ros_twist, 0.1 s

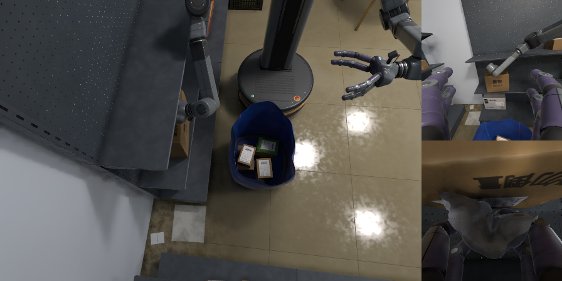R 693 -651 891, 1 -91 -40, 100 2 0, 37, tips 22 -31 176, 22 25 177, -22 17 176, -22 -17 175. L 602 113 1161, 12 -99 -7, -98 -11 -15, 151, tips 22 88 176, 22 -88 176, -22 -88 176, -22 88 176. Camera 1205 -256 2003, -34 -10 -94, -11 99 -7

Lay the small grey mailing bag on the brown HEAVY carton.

right_twist: {linear: {x: 0.000, y: 0.000, z: 0.000}, angular: {x: 0.00, y: 0.00, z: 0.00}}
right_gripper: {position: 0.023}
right_thumb: {thumb_x: 0.001, thumb_y: -0.011, thumb_z: 0.002}
right_index: {index_x: 0.000, index_y: 0.012, index_z: 0.005}
right_middle: {middle_x: 0.000, middle_y: 0.014, middle_z: 0.001}
right_ring: {ring_x: 0.000, ring_y: 0.000, ring_z: 0.000}
left_twist: {linear: {x: 0.000, y: 0.000, z: 0.000}, angular: {x: 0.00, y: 0.00, z: 0.00}}
left_gripper: {position: 0.151}
left_thumb: {thumb_x: 0.000, thumb_y: 0.000, thumb_z: 0.000}
left_index: {index_x: 0.000, index_y: 0.000, index_z: 0.000}
left_middle: {middle_x: 0.000, middle_y: 0.000, middle_z: 0.000}
left_ring: {ring_x: 0.000, ring_y: 0.000, ring_z: 0.000}
